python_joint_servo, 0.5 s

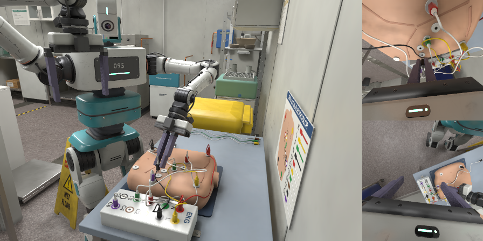R joints -22 137 47 107 135 -90 46, 370 -240 373, 0 0 -100, 0 100 0, 128. L joints 90 28 -102 99 91 -43 -5, 486 -44 120, 15 -55 -82, 96 27 0, 14. Torso joints 378. Base. Camera 1048 -482 538, -68 65 -34, 68 73 3
right.servo_j([-0.381, 2.383, 0.824, 1.875, 2.356, -1.575, 0.797])
right.gripper.move(0.128)
left.servo_j([1.565, 0.488, -1.786, 1.727, 1.580, -0.748, -0.082])
left.gripper.move(0.014)
torso.move(0.378)
base.move(0.000, 0.000, 0.000)

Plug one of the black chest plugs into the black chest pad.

left.servo_j([1.548, 0.483, -1.793, 1.716, 1.564, -0.736, -0.084])
left.gripper.move(0.000)
